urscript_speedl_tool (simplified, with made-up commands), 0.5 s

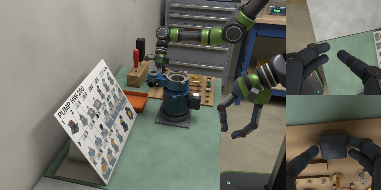R 99 707 1321, 0 100 0, 24 0 97, 49, tips 0 -33 146, 12 33 147, -12 33 147. L 234 446 570, -36 91 -23, -83 -20 51, 13, tips 0 15 145, 12 -14 147, -12 -15 147. Base. Camera 740, 1 52 85, 100 -2 0

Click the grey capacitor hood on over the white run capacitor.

right: speedl(in_tool([0.000, 0.001, 0.007, 0.00, 0.00, 0.01]), a=5)
right: rq_move(201)
right: set_thumb([0.000, 0.027, -0.006])
right: set_index([0.000, -0.019, -0.003])
right: set_middle([0.000, -0.019, -0.004])
left: speedl(in_tool([0.000, -0.001, 0.000, 0.00, 0.00, 0.00]), a=5)
left: rq_move(230)
left: set_thumb([0.000, 0.000, 0.000])
left: set_index([0.000, 0.000, 0.000])
left: set_middle([0.000, 0.000, 0.000])
set_base([0.000, 0.000, 0.000])
